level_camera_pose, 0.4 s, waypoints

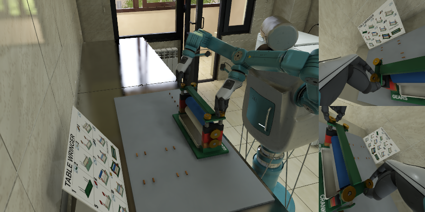R 108 499 1082, 0 100 1, -66 1 -75, 15, tips 15 26 124, 15 69 125, 7 43 64. L 240 499 805, 1 100 0, 66 -1 75, 16, tips 16 -26 125, 16 -70 125, 6 -44 65. Base. Camera 713, -1 50 87, 100 2 0
R527625520500600501434501425015t500500500i500500500m500500500 L560625451501600500566499575016t500500500i500500500m500500500 B500500500

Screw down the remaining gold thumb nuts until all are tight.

R527625520500600500517500402015t499500500m499500504 L560625451501600500483500599018t499501500i500499500m500501508
